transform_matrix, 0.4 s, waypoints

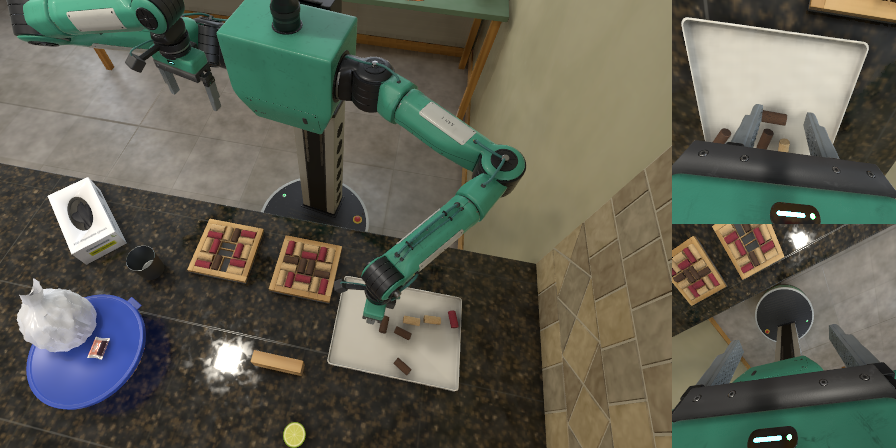R 355 -98 435, 0 0 -100, -10 -99 0, 110. L 572 442 83, 2 0 -100, -99 -10 -2, 53. Base. Camera 886 453 1049, -47 -17 -87, -36 93 0
right matrix: 0.995 -0.104 -0.001 0.355 -0.104 -0.995 -0.001 -0.098 -0.001 0.001 -1.000 0.435; gripper: 0.110
left matrix: 0.104 -0.994 0.021 0.572 -0.995 -0.104 -0.005 0.442 0.007 -0.020 -1.000 0.083; gripper: 0.053
base: 0.000 0.000 0.000

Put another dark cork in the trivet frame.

right matrix: 0.995 -0.104 -0.001 0.355 -0.104 -0.995 0.000 -0.098 -0.001 0.001 -1.000 0.435
left matrix: 0.102 -0.995 0.017 0.580 -0.995 -0.102 0.002 0.487 0.000 -0.017 -1.000 0.055
